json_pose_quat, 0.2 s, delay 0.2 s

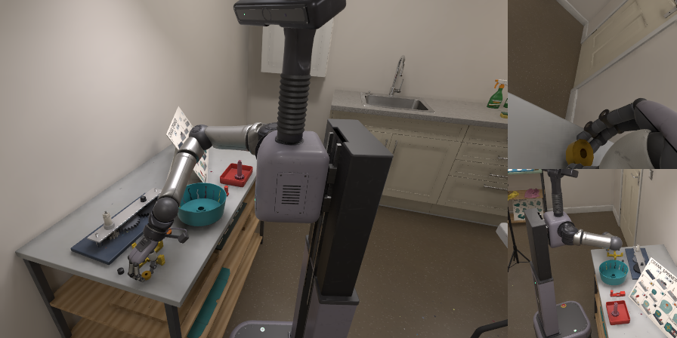R 438 55 22, 0 0 -100, 67 74 0, 19, tips 12 22 104, 20 54 106, 5 54 105, -8 34 49. Base. Camera 136 623 688, 0 -88 -47, -100 -1 3
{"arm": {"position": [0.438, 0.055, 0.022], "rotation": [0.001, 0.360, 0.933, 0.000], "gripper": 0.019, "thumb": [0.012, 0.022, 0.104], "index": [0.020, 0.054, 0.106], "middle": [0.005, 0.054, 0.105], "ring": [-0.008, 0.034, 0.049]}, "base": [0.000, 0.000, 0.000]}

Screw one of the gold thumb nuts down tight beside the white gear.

{"arm": {"position": [0.483, 0.030, 0.092], "rotation": [0.000, 0.397, 0.918, 0.001], "gripper": 0.004, "thumb": [0.014, 0.034, 0.101], "index": [0.019, 0.046, 0.104], "middle": [0.006, 0.050, 0.104], "ring": [-0.008, 0.035, 0.048]}}
